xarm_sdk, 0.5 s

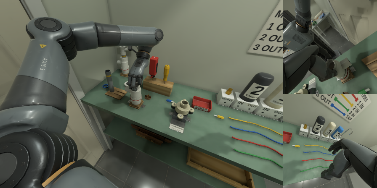R 480 -267 233, 0 0 -100, 87 -49 0, 74, tips 17 1 123, 28 92 125, 6 92 124, -13 40 67. L 507 288 143, -1 -2 -100, 99 11 -1, 35, tips 21 -21 123, 26 -73 125, 6 -72 125, -14 -43 56. Base. Camera 124 41 484, 65 37 -66, 49 -87 0
right.set_servo_cartesian([480.2, -267.1, 232.8, -179.8, -0.1, 60.7])
right.set_gripper_position(653)
right.move_thumb(16.5, 1.4, 123.2)
right.move_index(27.7, 91.8, 124.6)
right.move_middle(5.6, 91.6, 124.4)
right.move_ring(-13.1, 40.3, 66.6)
left.set_servo_cartesian([506.6, 288.1, 142.9, -179.5, 0.9, 96.5])
left.set_gripper_position(308)
left.move_thumb(21.2, -21.0, 123.4)
left.move_index(25.9, -73.0, 124.5)
left.move_middle(5.6, -71.5, 124.6)
left.move_ring(-13.6, -43.2, 56.4)
base.move(0.0, 0.0, 0.0)

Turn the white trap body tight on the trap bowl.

right.set_servo_cartesian([480.3, -266.6, 232.8, -179.8, -0.1, 60.7])
right.move_thumb(16.7, 1.5, 123.2)
right.move_index(27.9, 92.0, 124.6)
right.move_middle(5.6, 91.0, 124.4)
right.move_ring(-13.2, 40.2, 66.1)
left.set_servo_cartesian([506.6, 288.1, 142.8, -179.6, 0.8, 96.0])
left.set_gripper_position(326)
left.move_thumb(20.7, -19.9, 123.4)
left.move_index(25.9, -74.1, 124.6)
left.move_middle(5.6, -72.7, 124.7)
left.move_ring(-13.5, -43.3, 56.4)
base.move(0.1, 0.0, 0.0)
